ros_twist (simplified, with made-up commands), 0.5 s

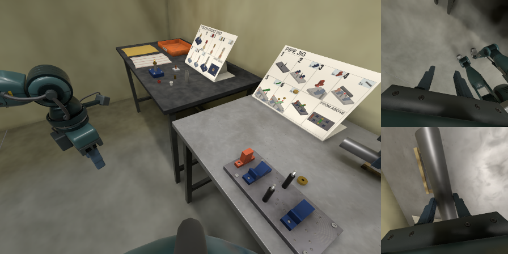R 435 -600 916, 14 -23 -96, -54 79 -27, 42. L 387 254 984, 0 0 -100, -65 -76 0, 46. Base. Head 0 41. Camera 114 -1 1334, 75 0 -66, 0 -100 0

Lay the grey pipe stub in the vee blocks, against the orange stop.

right_twist: {linear: {x: 0.011, y: 0.219, z: 0.053}, angular: {x: 0.16, y: 0.14, z: 0.21}}
right_gripper: {position: 0.032}
left_twist: {linear: {x: 0.000, y: 0.000, z: 0.000}, angular: {x: 0.00, y: 0.00, z: 0.00}}
left_gripper: {position: 0.046}
cmd_vel: {linear: {x: 0.000, y: 0.000}, angular: {z: 0.000}}
head: {pan: 0.00, tilt: 0.00}
